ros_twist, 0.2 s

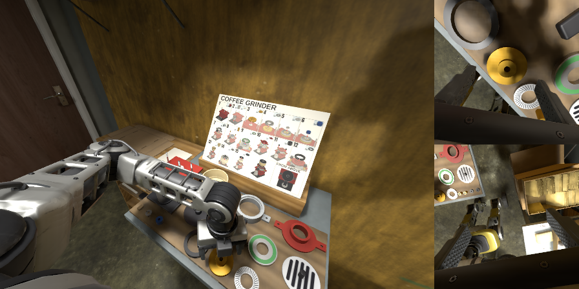R 301 -278 542, 0 0 -100, 0 -100 0, 110. L 301 141 76, 0 1 -100, 61 -79 0, 86. Base. Camera 117 45 551, 72 43 -54, 51 -86 0

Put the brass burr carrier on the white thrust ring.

right_twist: {linear: {x: 0.000, y: 0.000, z: 0.000}, angular: {x: 0.00, y: 0.00, z: 0.00}}
right_gripper: {position: 0.110}
left_twist: {linear: {x: -0.001, y: -0.001, z: -0.028}, angular: {x: 0.00, y: 0.00, z: 0.00}}
left_gripper: {position: 0.086}
cmd_vel: {linear: {x: 0.000, y: 0.000}, angular: {z: 0.00}}
